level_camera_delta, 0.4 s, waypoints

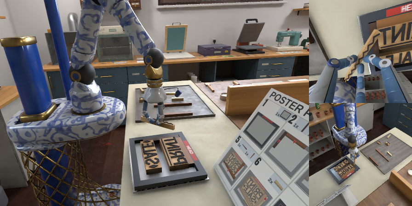R -8 374 710, 0 100 0, -54 0 -84, 15, tips 0 -17 147, 13 8 146, -12 8 146. Base. Camera 452, -2 39 92, 100 4 0

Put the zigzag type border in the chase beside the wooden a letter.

R455500389499566501485t500505498i499497499m501496499
